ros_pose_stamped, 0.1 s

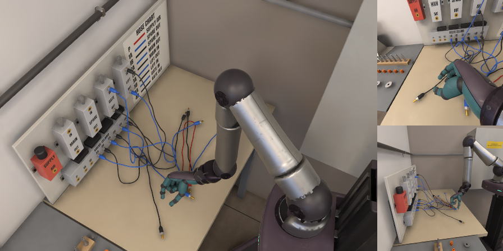R 468 -24 84, 29 64 -71, 91 -42 0, 12, tips 15 28 125, 15 66 125, 6 43 74, -10 40 66, -21 39 59. Base. Camera 245 507 1280, 16 -57 -80, -96 -27 0
pose: {position: {x: 0.4683, y: -0.0244, z: 0.0839}, orientation: {x: -0.778, y: -0.499, z: -0.320, w: 0.207}}
gripper: {position: 0.0122}
thumb: {thumb_x: 0.0149, thumb_y: 0.0275, thumb_z: 0.1248}
index: {index_x: 0.0153, index_y: 0.0662, index_z: 0.1251}
middle: {middle_x: 0.0059, middle_y: 0.0432, middle_z: 0.0740}
ring: {ring_x: -0.0097, ring_y: 0.0405, ring_z: 0.0661}
little: {little_x: -0.0213, little_y: 0.0387, little_z: 0.0591}
base: {forward: 0.0000, left: 0.0000, turn_left: 0.000}

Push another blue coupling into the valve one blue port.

pose: {position: {x: 0.4644, y: -0.0614, z: 0.0928}, orientation: {x: -0.836, y: -0.380, z: -0.360, w: 0.164}}
gripper: {position: 0.0117}
thumb: {thumb_x: 0.0148, thumb_y: 0.0276, thumb_z: 0.1248}
index: {index_x: 0.0151, index_y: 0.0660, index_z: 0.1250}
middle: {middle_x: 0.0058, middle_y: 0.0433, middle_z: 0.0742}
ring: {ring_x: -0.0100, ring_y: 0.0407, ring_z: 0.0662}
little: {little_x: -0.0210, little_y: 0.0387, little_z: 0.0592}
base: {forward: 0.0001, left: -0.0001, turn_left: 0.000}
